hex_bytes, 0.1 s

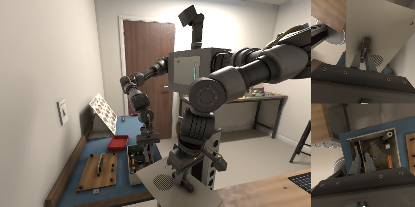R -33 442 581, 9 92 -38, -97 0 -24, 16. L 78 347 360, -12 98 16, -81 0 -59, 15. Base. Camera 518, 0 27 96, 100 0 0

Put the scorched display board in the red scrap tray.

7F77FF81B800800800DB7800800800800800800FFF800800800
